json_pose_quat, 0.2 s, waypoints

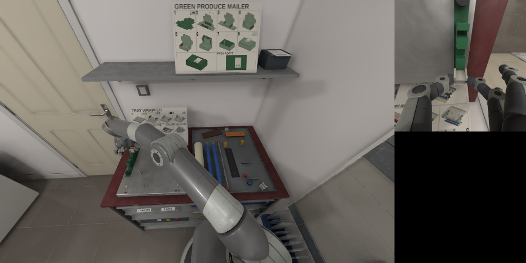R 538 662 113, 24 13 -96, -14 99 10, 22, tips 0 -24 175, 30 94 176, 0 21 177, -30 96 176. Base. Camera 21 165 816, 72 7 -69, 10 -99 0
{"arm": {"position": [0.538, 0.662, 0.113], "rotation": [0.123, -0.063, 0.989, 0.057], "gripper": 0.022, "thumb": [0.000, -0.024, 0.175], "index": [0.030, 0.094, 0.176], "middle": [0.000, 0.021, 0.177], "ring": [-0.030, 0.096, 0.176]}, "base": [0.000, 0.000, 0.000]}

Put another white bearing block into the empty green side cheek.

{"arm": {"position": [0.533, 0.664, 0.099], "rotation": [0.173, -0.069, 0.982, 0.031], "gripper": 0.008, "thumb": [0.000, -0.012, 0.171], "index": [0.030, 0.096, 0.176], "middle": [0.000, 0.002, 0.170], "ring": [-0.030, 0.095, 0.176]}, "base": [0.000, 0.000, 0.001]}
